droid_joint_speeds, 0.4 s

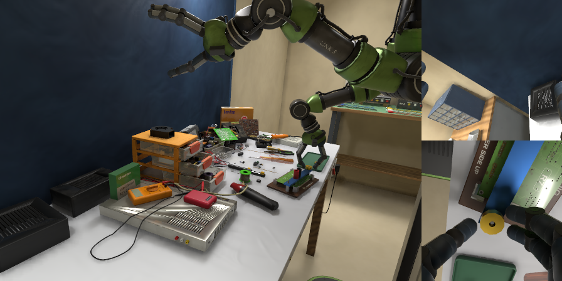R joints -17 -7 76 1 -108 0, 300 -153 65, 1 1 -100, 96 28 1, 29, tips 0 -24 146, 12 22 147, -12 23 147. L joints 35 -6 124 32 -75 7, 562 444 495, 93 35 -9, 12 -54 -83, 126, tips 0 75 145, 12 -74 147, -12 -74 147. Torso joints 833. Base. Camera 170 945 475, 45 -84 -30, -87 -49 3

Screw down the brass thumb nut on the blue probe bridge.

[-0.44, -0.19, 0.18, -0.97, 0.53, -1.51, 0.77, 0.000, 0.000, 0.000, 0.000, 0.000, 0.000, 0.000, 0.000, 0.000, 0.00, 0.00, 0.00, 0.00, 0.00, 0.00, 0.00, 0.000, 0.000, 0.000, 0.000, 0.000, 0.000, 0.000, 0.000, 0.000, 0.000, 0.000, 0.000, 0.000]
